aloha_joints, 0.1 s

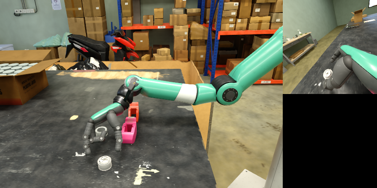R joints 40 40 62 45 -65 5, 794 -344 59, 41 61 -68, 83 -56 0, 54, tips 21 8 153, 21 109 155, 8 54 92. Camera 1040 174 508, -58 -70 -42, -76 65 -4
[0.701, 0.691, 1.077, 0.789, -1.140, 0.083, 0.45, 0.021, 0.008, 0.153, 0.021, 0.109, 0.155, 0.008, 0.054, 0.092]

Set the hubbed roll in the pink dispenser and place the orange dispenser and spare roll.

[0.690, 0.683, 1.039, 0.800, -1.101, 0.056, 0.33, 0.021, 0.020, 0.153, 0.021, 0.100, 0.155, 0.008, 0.054, 0.093]
